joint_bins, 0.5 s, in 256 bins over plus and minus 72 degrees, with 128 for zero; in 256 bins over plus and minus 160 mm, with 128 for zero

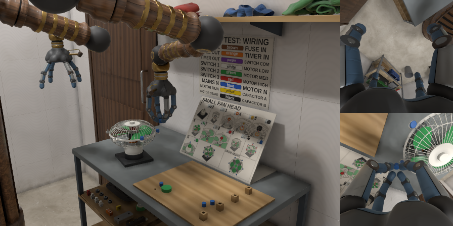R joints 24 75 -102 89 75 -78 5, 685 -28 207, -1 -1 -100, 47 88 -1, 18, tips 0 -21 178, 21 1 178, 0 16 176, -15 0 175. L joints -18 70 87 107 -71 -98 3, 561 561 324, 0 0 -100, 0 -100 0, 195, tips 0 110 179, 110 0 179, 0 -110 179, -110 0 179. Torso joints 536. Base. Camera -330 -930 634, 73 62 -28, 64 -77 -1

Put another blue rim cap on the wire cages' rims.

98 125 137 92 131 129 134 3 128 128 128 128 128 128 128 128 128 128 128 128 128 128 128 128 128 128 128 255 128 128 128 128 128 128 128 128 128 128 128 128 128 128 128 128
